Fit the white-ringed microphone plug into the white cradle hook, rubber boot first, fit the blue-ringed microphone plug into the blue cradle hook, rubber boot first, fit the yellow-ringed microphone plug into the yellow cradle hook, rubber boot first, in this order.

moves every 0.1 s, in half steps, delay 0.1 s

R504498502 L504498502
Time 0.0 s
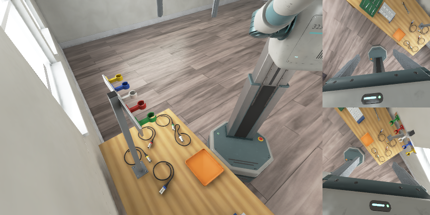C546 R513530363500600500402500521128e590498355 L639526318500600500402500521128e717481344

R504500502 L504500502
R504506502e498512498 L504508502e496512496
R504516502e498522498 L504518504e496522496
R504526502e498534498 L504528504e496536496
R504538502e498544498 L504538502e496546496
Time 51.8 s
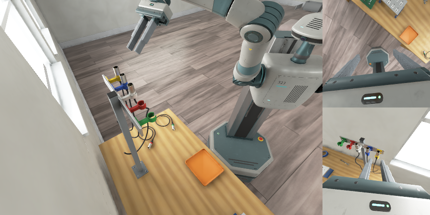C546 R470561383446563444428500569032e579544386 L639596318500600500402500521128e717551344

done
